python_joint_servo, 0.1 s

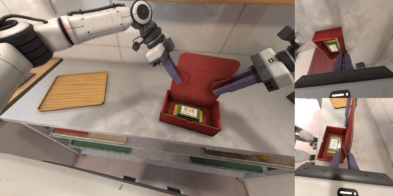R joints 113 60 -112 98 -48 62 -56, 488 -185 136, 8 61 -79, 99 -13 0, 24. L joints 94 24 -88 78 121 -68 -49, 510 -40 137, -9 -61 -79, 99 -15 0, 7. Torso joints 271. Base. Head 12 50. Camera 145 15 436, 63 13 -77, 20 -98 0
right.servo_j([1.974, 1.042, -1.963, 1.704, -0.841, 1.084, -0.972])
right.gripper.move(0.024)
left.servo_j([1.643, 0.414, -1.538, 1.353, 2.109, -1.180, -0.856])
left.gripper.move(0.007)
torso.move(0.271)
base.move(0.000, 0.000, 0.000)
head.move(0.201, 0.873)

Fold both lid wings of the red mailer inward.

right.servo_j([1.975, 1.043, -1.965, 1.708, -0.845, 1.077, -0.965])
right.gripper.move(0.040)
left.servo_j([1.643, 0.416, -1.539, 1.356, 2.108, -1.177, -0.850])
left.gripper.move(0.000)
